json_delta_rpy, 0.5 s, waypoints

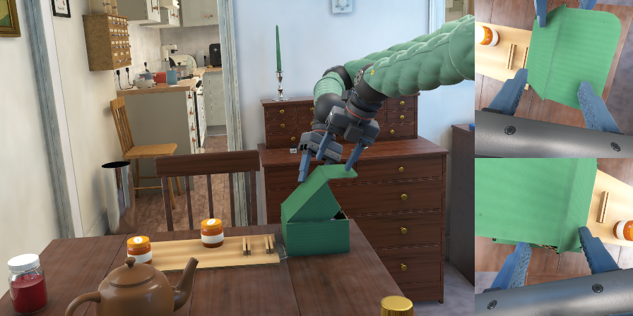R 683 70 138, 30 44 -85, 77 41 49, 60. L 639 171 220, 40 -27 -87, -91 -5 -41, 63. Base. Camera 804 1381 519, 5 -97 -23, -100 -4 -7

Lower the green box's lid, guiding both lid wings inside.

{"right": {"position": {"x": -1.2, "y": 1.3, "z": 0.3}, "rotation": {"roll": -0.1, "pitch": 0.0, "yaw": 0.0}, "grip": 0.54}, "left": {"position": {"x": -1.2, "y": 1.4, "z": 0.8}, "rotation": {"roll": 0.0, "pitch": -0.1, "yaw": -0.2}}}
